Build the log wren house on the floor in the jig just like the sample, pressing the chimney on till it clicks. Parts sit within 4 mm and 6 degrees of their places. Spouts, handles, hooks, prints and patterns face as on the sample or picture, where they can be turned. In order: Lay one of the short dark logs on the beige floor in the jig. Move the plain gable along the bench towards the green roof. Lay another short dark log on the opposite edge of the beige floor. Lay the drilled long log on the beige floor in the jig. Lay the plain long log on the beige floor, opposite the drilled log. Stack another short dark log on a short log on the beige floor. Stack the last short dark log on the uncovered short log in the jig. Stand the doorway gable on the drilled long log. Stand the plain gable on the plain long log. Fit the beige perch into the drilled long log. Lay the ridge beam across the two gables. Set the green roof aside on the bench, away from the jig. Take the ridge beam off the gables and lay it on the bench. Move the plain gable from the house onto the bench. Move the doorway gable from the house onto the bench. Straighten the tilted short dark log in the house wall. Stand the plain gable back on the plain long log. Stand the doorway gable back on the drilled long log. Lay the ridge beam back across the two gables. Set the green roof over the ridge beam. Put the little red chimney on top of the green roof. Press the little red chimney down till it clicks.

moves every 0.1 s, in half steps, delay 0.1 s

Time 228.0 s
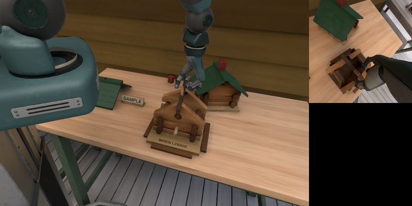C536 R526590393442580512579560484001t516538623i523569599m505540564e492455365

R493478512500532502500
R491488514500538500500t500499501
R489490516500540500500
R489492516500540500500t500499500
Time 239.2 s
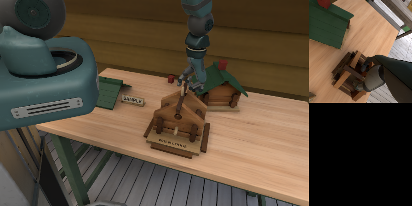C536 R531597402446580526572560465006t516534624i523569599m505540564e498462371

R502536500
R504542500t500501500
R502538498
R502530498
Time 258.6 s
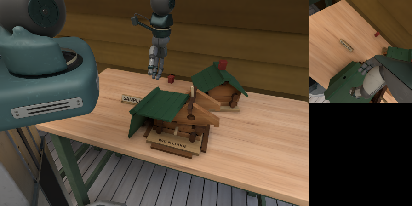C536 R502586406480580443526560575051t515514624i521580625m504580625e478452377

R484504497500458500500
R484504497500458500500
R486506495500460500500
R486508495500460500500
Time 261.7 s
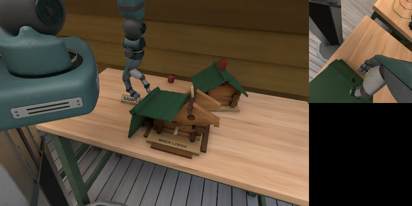C536 R492604401553580471430560539051t515514624i521580625m504580625e476460390

R512518493
R510514492
R508510494
R506508498
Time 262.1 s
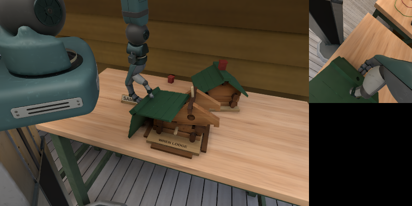C536 R495608399553580471430560539051t515514624i521580625m504580625e479463391

hold
hold
hold
R500500498t500505500i500495500m500495500
hold
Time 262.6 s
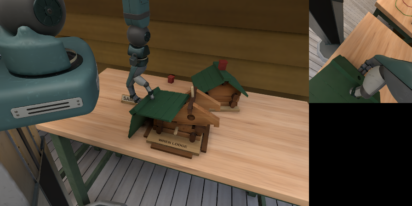C536 R495609399553580471430560539051t515514624i521580625m504580625e480464392

Rt500505500i500495500m500495500
Rt500504500i500495500m500495500
Rt500504500i500495500m500495500
Rt500504500i500495500m500495500
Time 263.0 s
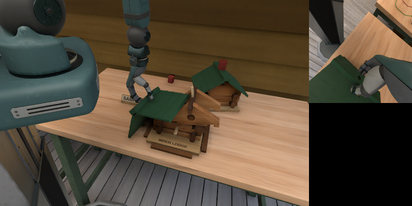C536 R495610399553580471430560539039t515519624i521574625m504574625e481464392

Rt500504500i500495500m500495500
Rt500504500i500495500m500495500
Rt500504500i500495500m500495500
Rt500501500i500499500m500499500
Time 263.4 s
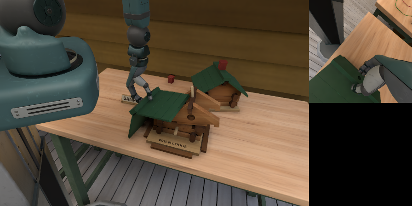C536 R495610399553580471430560539029t515523625i521567626m505567626e481464392

Rt501513497i500493498m500496498
Rt502526492i499485495m500492496
Rt503534487i499480492m500489495
Rt503532488
Rt503532488i500479493m500487496
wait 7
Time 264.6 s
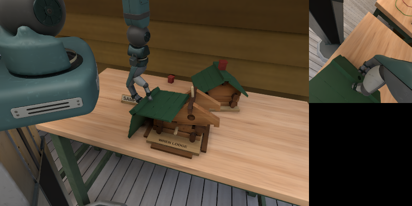C536 R495610399553580471430560539025t515526624i522566625m504566626e481464392

hold
R500496500
R500492500
R498484500
R494478502
R490472506
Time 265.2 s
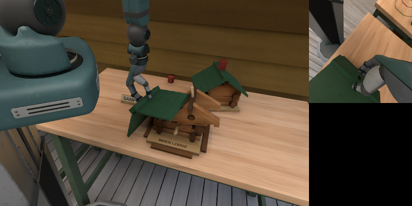C536 R495607399553580471430560539025t515526624i522566625m504566626e480462391

R484466507
R480460509
R480462509
R484470507
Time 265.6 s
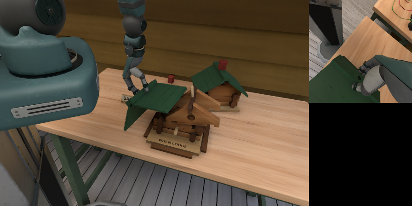C536 R492600400553580471430560539025t515526624i522566625m504566626e475457387

R490480506
R494490504
hold
R500498500
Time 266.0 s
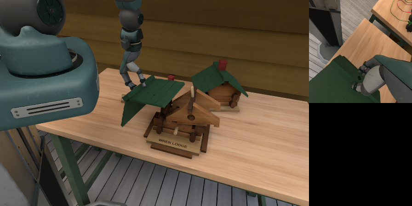C536 R490597402553580471430560539025t515526624i522566625m504566626e471454385

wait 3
Rt504533488i498479492m501487495
hold
hold
R494494506500502500500
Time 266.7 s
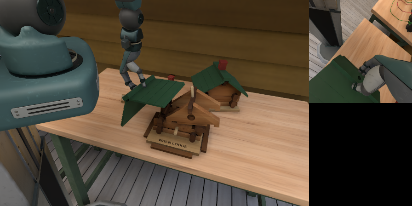C536 R490597402553580471430560539025t516526624i522566625m505566626e471454385

R485488515500504498500
R477480529502506498500
R468474543504508498500
R460468554504510498500
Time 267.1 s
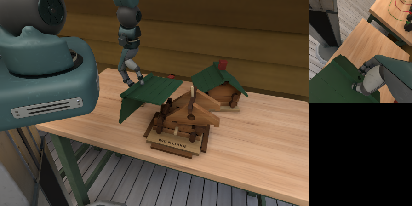C536 R486594406552580470432560541025t516526624i522566625m505566626e466452384

R455466562506512498500
R455472566510516498500
R459482568514520499500
R463494568518524499500
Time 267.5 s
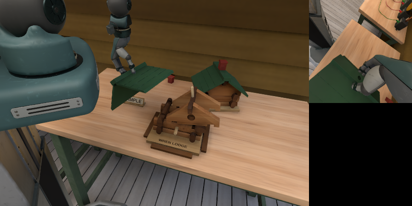C536 R478589417550581470436559549025t516526624i522566625m505566626e461450384

R467504569520528499500
R469508569524530501500
R469512567524530503500
R469512569526530505500
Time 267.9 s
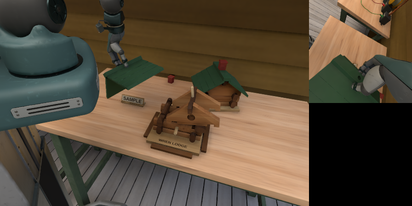C536 R471589432545585472447550568025t516526624i522566625m505566626e457452387

R471512569526530507500
R471512569526530509500
R471514567526530511500
R471512567526528511500
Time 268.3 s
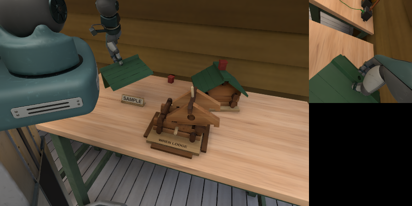C536 R464592448534592480464532588025t516526624i522566625m505566626e454457394

R471512567525528513500
R471512567525528515500
R471516565525526517500
R471520565523522515500
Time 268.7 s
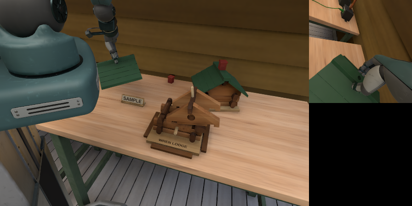C536 R458595462521597491481513597025t516526624i522566625m505566626e452462400

R473528565521520515500
R473538565515516515500
R473546563511512513500
R473552563510508510500
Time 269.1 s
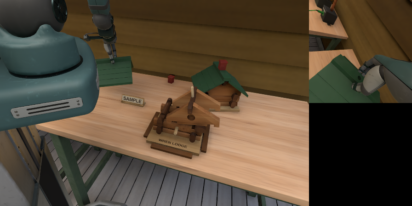C536 R452601475511599501492500600025t516526624i522566625m505566626e450469407

R473554561508506508500
R476550555506504506500
R480544545506504506500
R487530531
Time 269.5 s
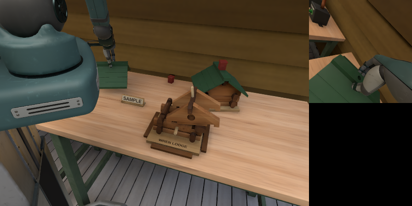C536 R446613489504600506498494600025t516526624i522566625m505566626e448485417

R491518522504502502500
R496508510
hold
R500498500
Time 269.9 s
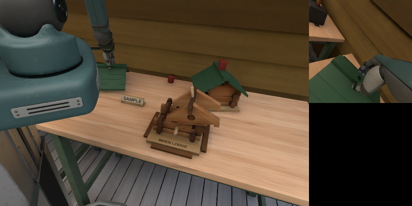C536 R445617493502600507499493600025t516526624i522566625m505566626e447489419

hold
R500496500500500500500
hold
hold
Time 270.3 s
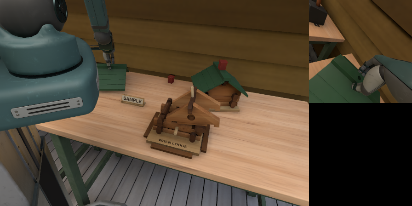C536 R444617493502600508499492600025t516526624i522566625m505566626e447489419

hold
R500504500
R500510500
R500516498
R500518498
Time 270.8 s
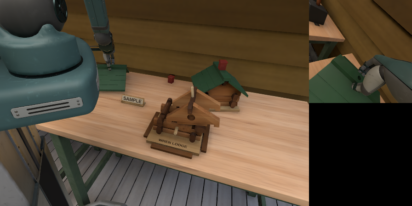C536 R444619493502600508499492600025t516526624i522566625m505566626e447491419

R500518498
R500514500
R500508500
R500504498
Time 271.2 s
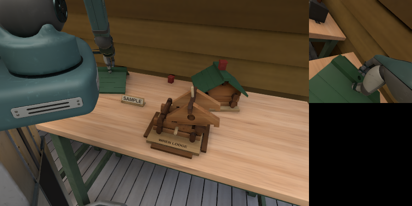C536 R444623493502600507499493600025t516526624i522566625m505566626e447494420

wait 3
R500500500t501517496i499489497m500493498
Rt500501500i500499500m500499500
R500498500t500498500i500502500m500502500
Rt500497500i500504500m500505500
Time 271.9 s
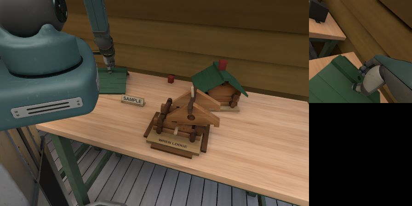C536 R444623493502600508499492600027t516524625i521566625m505566626e447494420

Rt500492499i500511500m500511499
Rt499485499i500516500m500515500
Rt499490500i500511500m499511500
hold
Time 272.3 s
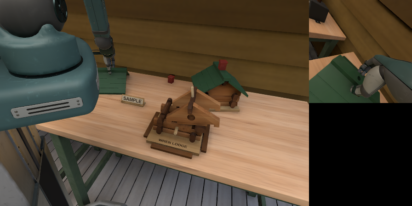C536 R444623493502600508499492600052t515512624i522580626m505580626e447494420

Rt500501500
Rt500501500
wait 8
R500486500
R500470500
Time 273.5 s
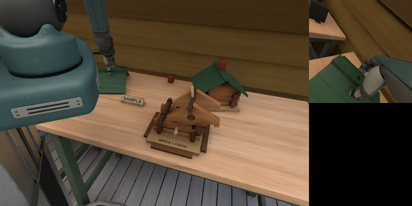C536 R444623493502600508499493600056t515511625i522582625m504583626e447494420

R500462500
R500464498
R500478498
hold
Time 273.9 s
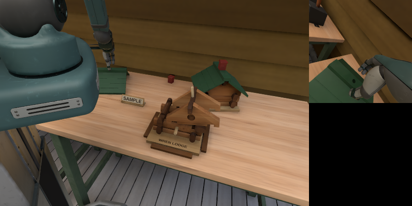C536 R444615493502600508499492600056t515511625i522582625m504583626e447488418

R500500500
hold
hold
Rt516507501i500511499m500504501
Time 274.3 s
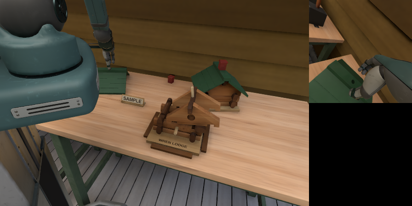C536 R444615493502600508499492600056t515511625i522582625m504583626e447488418

Rt543530493i502528494m500516501
Rt553553477i504548482m500542496
Rt535568460i505546475m500555484
Rt499565455i503530479m500545480
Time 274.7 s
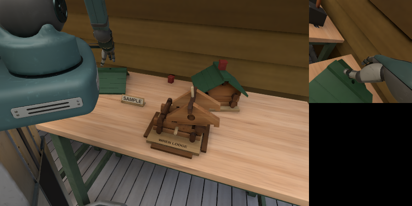C536 R444615493502600508499492600051t573561604i525630610m504625622e447488418

Rt484542471
Rt490517488i500504495m500512489
Rt496504498i499493505m500503497
Rt501499501i498471514m501483510
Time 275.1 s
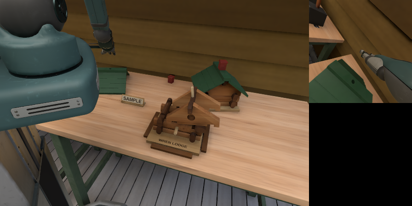C536 R444615493502600508499492600029t561601576i526640600m504651605e447488418

Rt501497503i497451511m501455515
Rt501497503i498454501m501443505
Rt502497503i499470493m500457494
Rt503497501i500487494
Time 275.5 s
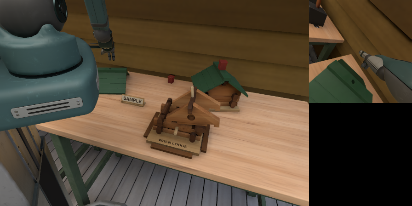C536 R444615493502600508499492600000t561598579i523589609m505597617e447488418

Rm500493496
hold
Ri499491495m500490494
Ri499493495m500492495
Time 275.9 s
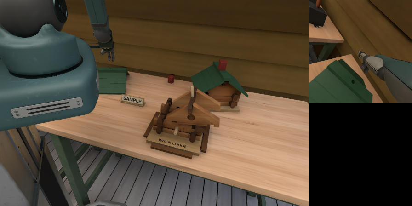C536 R444615493502600508499492600000t564596579i523580605m505584611e447488418

Rt498501500i500493496m500493496
Rt496502500i500494496m500493496
Rt495502499i500493496m500492495
Rt502499500i500498500m500498500
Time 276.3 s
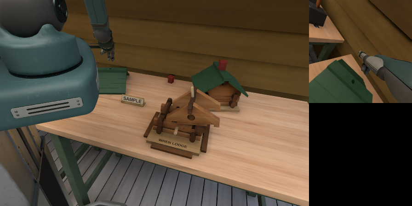C536 R444615493502600508499492600000t562597579i523570598m505572604e447488418

hold
hold
hold
Rt506493503m499491503
Rt503491505m500490500
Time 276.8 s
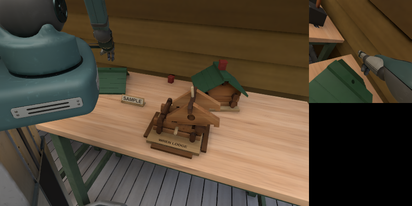C536 R444615493502600508499492600000t565595580i523569599m505571605e447488418

Rt506489505m500488492
Rt512484505m501488491
Rt515482505m501489490
Rt514481504m500491489
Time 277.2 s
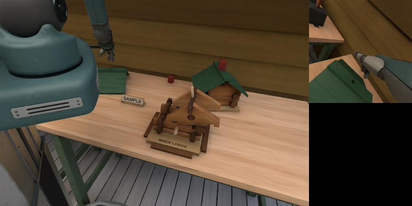C536 R444615493502600508499492600000t572583585i523569599m505557600e447488418

Rt512481503m500492489
Rt510482502m500493489
Rt509481501m500495489
Rt508482500m500496489
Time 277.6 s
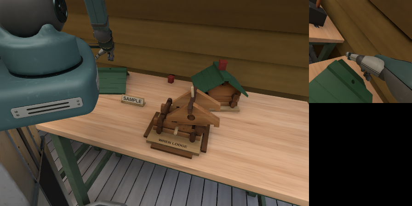C536 R444615493502600508499492600000t589559590i523569599m505546586e447488418

Rt507484498m500497489
Rt506485498m500498489
R502498498t504486498m500499490
R508494490500504502500t503487498m500499493
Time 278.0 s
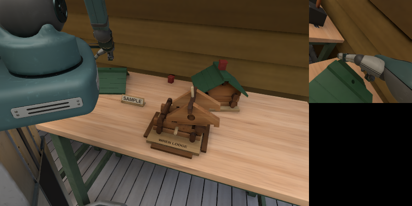C536 R444615493502600508499492600002t598538589i523569599m505541571e447488418

R519490479498510506500t502489498
R534482459496518510500t502488498
R549476444491526514500t501487498
R559472433491532516500t500490499
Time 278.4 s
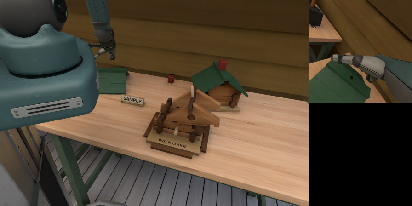C536 R448613489499600506506494600016t601523587i523569599m505540564e449484416

R563470429491534516500t499494501
R565470427491534516500t498497502
R565470427491536516500t488490512
R565472427491536516500t484489515
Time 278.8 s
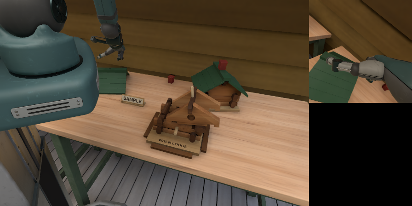C536 R460607474488599502530502596026t601513588i523569599m505540564e456474410

R565472427491536514500t482493515
R565472427491536514500t480497514
R565470429491536514500t478498513
R567470429491538514500t478492511
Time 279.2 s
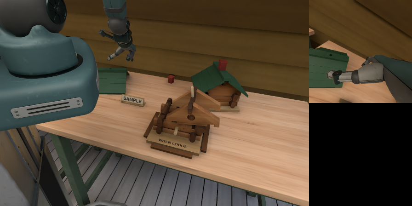C536 R472601459478598501553511584037t579503607i523569599m505540564e463465401

R567472427491538512500t476494509
R567472427493538512500t475499508
R567470427494538510500t476500506
R567470427494538510500t476497503
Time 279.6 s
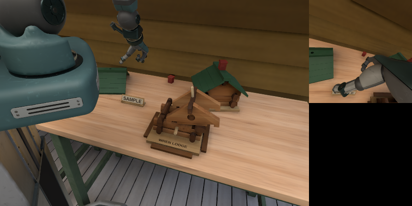C536 R484595444469595504572520566043t548497621i523569599m505540564e469458391

R567470429494538510500t475499501
R569472429494538510500t482504501
R569472427494538510500t490504500
R569470427494538510500t496499500
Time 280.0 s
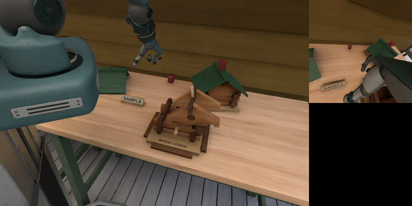C536 R497589430464593510585529543043t518497624i523569599m505540564e473452380

R569470429494538510500t499499500
R569472427494540510500t500502500
R569472427496540510500t500502500
R569472427496538510500t500498500
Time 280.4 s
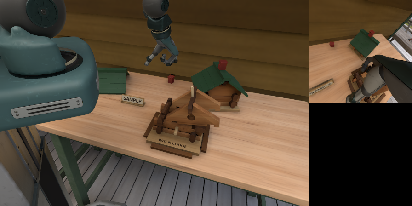C536 R512582414460590518592538513040t515499624i523569599m505540564e476447367

R569476427496538510500t500499500
R571486429496538510500t500502500
R569498431498538510500t500502500
R557520440498532508500t500498499
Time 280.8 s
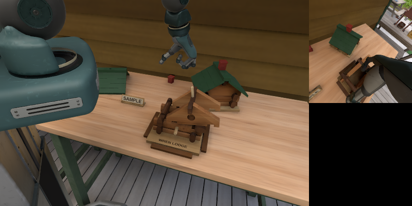C536 R523578402460588526590543490041t515498624i523569599m505540564e478446361

R544536454498524506500t500498500
R527540473498512504500t500499500
R513532489t500498500
R502520494500502500500t500500499
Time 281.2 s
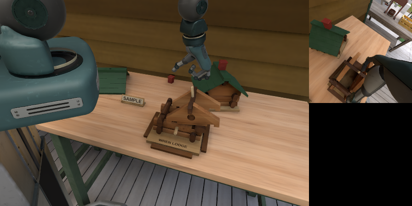C536 R532584393461586532584548474042t515498624i523569599m505540564e487449360

Rt500504500
Rt500503500
Rt500498500
Rt500498500
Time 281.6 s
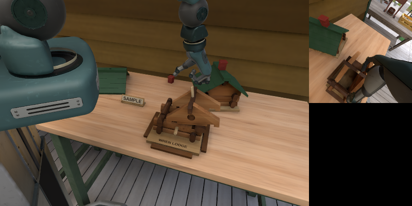C536 R532586393461586532584548473040t515500624i523569599m505540564e489451361

Rt499507501
Rt498521503
Rt499531502
Rt500526501
Rt501517499
